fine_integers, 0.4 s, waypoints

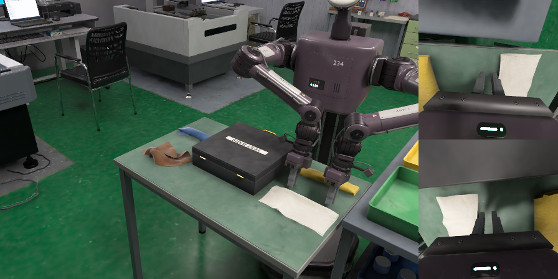R 394 12 23, 25 -3 -97, -96 14 -25, 15. L 417 162 24, 25 -4 -97, 96 -14 25, 15. Base. Camera 1462 352 797, -73 -49 -48, -56 83 1
39373,1201,2335,-19346,22393,-2851,1511,41723,16185,2396,22205,19195,2463,1508,0,0,0

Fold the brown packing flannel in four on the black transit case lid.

38264,1053,3835,-19781,22896,-1939,2411,40615,16038,3896,22760,19655,1655,2408,-90,21,0
